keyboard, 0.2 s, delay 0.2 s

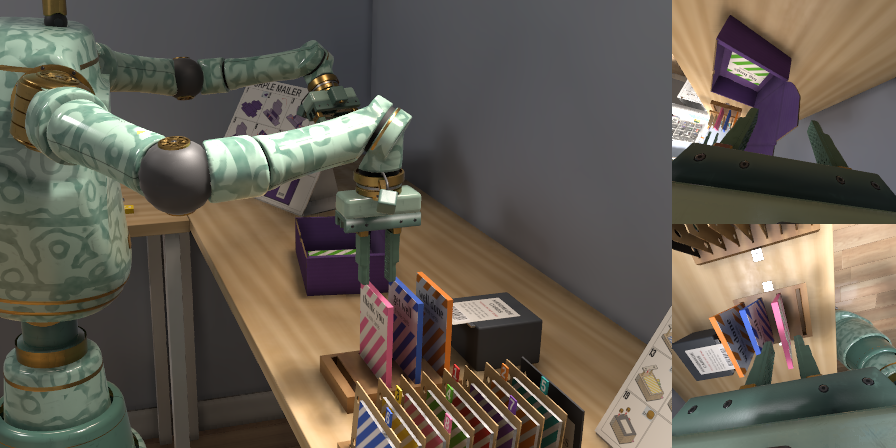R 61 467 1200, 0 100 1, -95 0 -31, 29. L 28 432 1875, 37 73 -57, 85 -1 53, 70. Base. Camera 647, 0 31 95, 100 -1 0

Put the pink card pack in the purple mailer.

R> f24 w1
